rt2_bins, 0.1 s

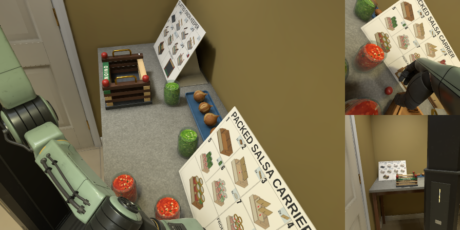R 637 -116 85, 19 -17 -97, 65 76 -1, 39, tips 19 27 149, 30 85 150, 8 85 150, -14 48 80. Base. Camera 674 -303 711, -28 68 -68, 91 40 2

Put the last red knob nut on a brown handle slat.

0 128 128 123 128 128 128 168 128 128 128 128 128 128 128 128 128 128 128 128 128 128 128
